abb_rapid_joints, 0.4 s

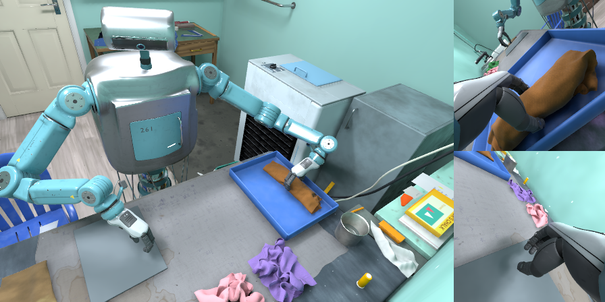R joints 33 50 -37 125 40 -65 23, 468 -187 54, 7 5 -100, 87 49 9, 30, tips 15 24 124, 21 69 125, 4 69 126. L joints 57 46 -22 40 85 -103 -109, 488 460 22, 0 -6 -100, 0 100 -6, 58, tips 15 -9 124, 22 -81 126, 4 -82 125. Torso joints 268. Base. Camera 945 -253 814, -62 46 -64, 53 84 9
T_ROB_R: MoveAbsJ [32.6,49.8,-37.0,124.6,40.3,-65.3,23.1], vmax, fine, tool0;
T_ROB_R: g_MoveTo 29.7;
T_ROB_R: Set_thumb [14.8,24.4,124.5];
T_ROB_R: Set_index [21.1,68.9,125.3];
T_ROB_R: Set_middle [4.5,69.3,125.5];
T_ROB_L: MoveAbsJ [56.7,46.1,-22.1,39.9,84.9,-102.8,-108.9], vmax, fine, tool0;
T_ROB_L: g_MoveTo 57.8;
T_ROB_L: Set_thumb [14.7,-8.9,124.2];
T_ROB_L: Set_index [21.6,-81.2,125.6];
T_ROB_L: Set_middle [4.1,-82.0,125.3];
Set_torso [267.7];
Set_base [0.0,0.0,0.0];

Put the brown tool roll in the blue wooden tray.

T_ROB_R: MoveAbsJ [32.7,49.7,-37.1,124.6,40.3,-65.4,23.1], vmax, fine, tool0;
T_ROB_R: g_MoveTo 30.1;
T_ROB_R: Set_thumb [15.0,24.9,124.5];
T_ROB_R: Set_index [21.1,69.0,125.3];
T_ROB_R: Set_middle [4.5,69.1,125.4];
T_ROB_L: MoveAbsJ [57.6,45.8,-22.5,38.0,84.4,-102.8,-110.2], vmax, fine, tool0;
T_ROB_L: g_MoveTo 43.1;
T_ROB_L: Set_thumb [15.8,-28.2,122.6];
T_ROB_L: Set_index [21.1,-70.1,124.3];
T_ROB_L: Set_middle [4.2,-75.6,124.2];
